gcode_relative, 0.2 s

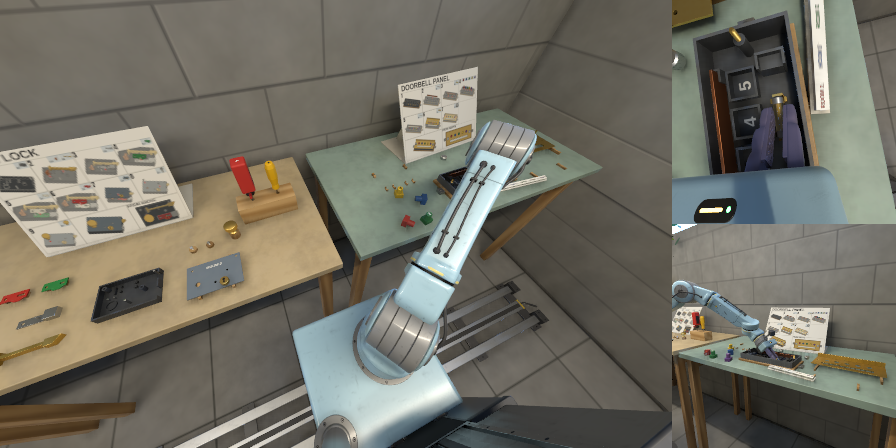R 408 -668 39, -1 -70 -71, -100 1 1, 10. Base. Camera 9 157 614, 57 -23 -79, -38 -93 0

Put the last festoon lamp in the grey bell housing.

G91 G1 X0.9 Y-0.4 Z-1.2 A0.5 B-0.2 C0.0 S0.3
